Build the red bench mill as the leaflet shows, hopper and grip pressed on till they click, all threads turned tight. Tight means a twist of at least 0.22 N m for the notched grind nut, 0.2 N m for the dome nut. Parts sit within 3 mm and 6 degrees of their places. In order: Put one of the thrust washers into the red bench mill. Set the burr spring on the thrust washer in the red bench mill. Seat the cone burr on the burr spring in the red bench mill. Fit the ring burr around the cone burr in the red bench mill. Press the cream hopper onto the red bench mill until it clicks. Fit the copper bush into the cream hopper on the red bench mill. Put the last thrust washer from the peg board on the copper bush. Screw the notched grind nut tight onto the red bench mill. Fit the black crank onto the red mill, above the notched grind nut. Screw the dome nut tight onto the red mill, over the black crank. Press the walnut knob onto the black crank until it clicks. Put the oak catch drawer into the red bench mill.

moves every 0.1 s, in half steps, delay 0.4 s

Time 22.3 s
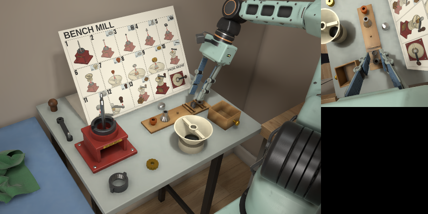C538 R538651468465591476443500582031e607568412

R492526493
R491530491
R492526493
R493518496
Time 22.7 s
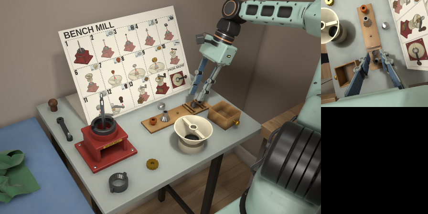C538 R538652468466591476443500582031e607568412

R496508499
hold
hold
R500500500499500502482
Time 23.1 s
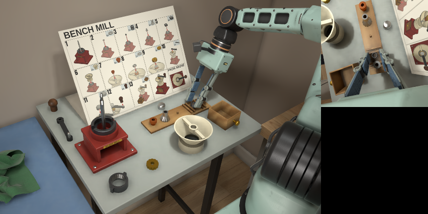C538 R536658467466591476443500582031e607570413

hold
hold
hold
hold
hold
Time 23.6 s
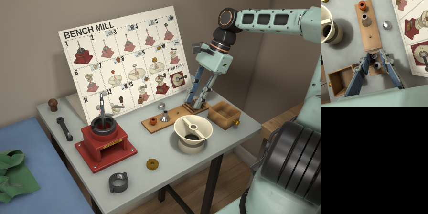C538 R536659467465591476443500582031e607571413

R500494500
R500482500
R500462500
R500438500
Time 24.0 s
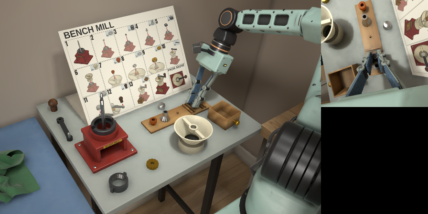C538 R536659467465590476443500582017e607571413

R499418497
R494406494
R480412485
R459424470e484448484
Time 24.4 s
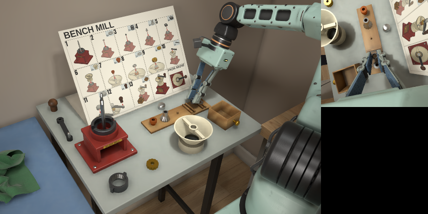C538 R536652467465590476443500582017e607569413

R441440455e482450485
R428460444
R425472441500498500500
R425474441
